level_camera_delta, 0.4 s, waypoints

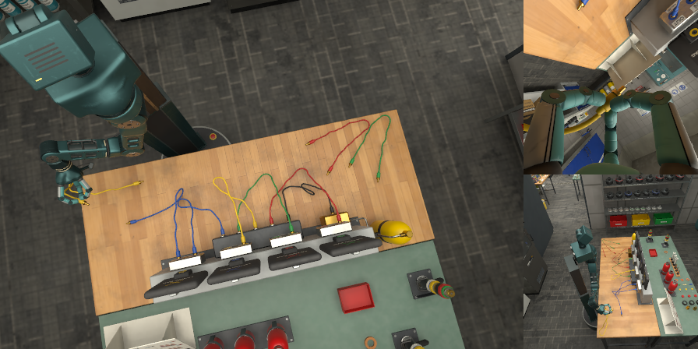R -733 1195 61, 20 50 -84, 40 -83 -39, 12, tips 0 -17 137, 7 4 131, -15 9 136. Base. Camera 1482, 0 99 14, 100 0 0

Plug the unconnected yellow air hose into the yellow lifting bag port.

R491386478471521523488t500511491i499500502m514489486 B500500500
